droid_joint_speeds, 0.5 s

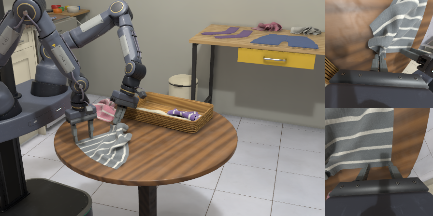R joints -35 51 -11 114 -22 26 74, 369 -27 19, 0 0 -100, -44 -90 0, 56. L joints 26 51 33 101 -29 48 -2, 432 117 39, -18 -41 -89, -36 -81 45, 2. Torso joints 440. Camera 1275 -1134 731, -42 82 -39, 89 45 0

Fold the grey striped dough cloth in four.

[0.01, 0.05, -0.01, -0.01, 0.00, -0.04, 0.00, 0.49, 0.00, 0.01, 0.00, -0.01, 0.00, 0.00, 0.00, 1.00, 0.000]
